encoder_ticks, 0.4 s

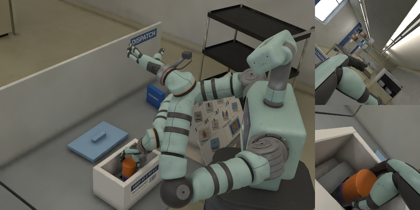R joints 71 19 -74 89 76 -121 149, 485 4 967, 1 0 -100, 90 -44 1, 52, tips 13 8 105, 18 73 106, 4 72 105. L joints 72 51 -14 123 68 -70 149, 443 65 1507, 23 -97 8, -97 -24 -9, 81, tips 13 10 103, 18 -89 104, 3 -89 105. Torso joints 343. Base. Camera 300 1197 2036, 7 -84 -54, -99 -13 7
2852,2262,1203,3057,2914,666,3741,52,13,8,105,18,73,106,4,72,105,2864,2625,1886,3443,2821,1252,3745,81,13,10,103,18,-89,104,3,-89,105,343,0,0,2048

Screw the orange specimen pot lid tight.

2857,2255,1197,3050,2922,654,3760,37,16,35,100,18,54,104,4,62,103,2864,2625,1886,3442,2822,1253,3744,81,13,10,103,18,-89,104,3,-89,105,343,0,0,2048
